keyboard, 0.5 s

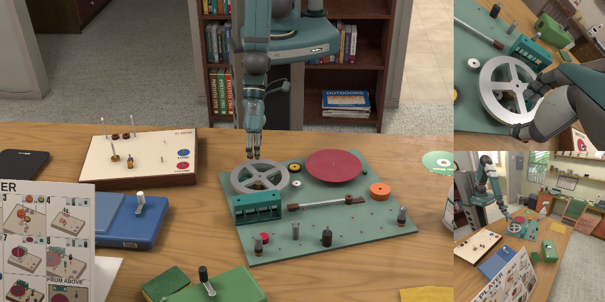R 28 835 1211, -1 100 0, -23 0 -97, 48, tips 15 16 125, 24 78 125, 6 79 125. Base. Camera 924, -4 57 82, 100 6 0

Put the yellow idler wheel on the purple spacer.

> d96 f20 q12
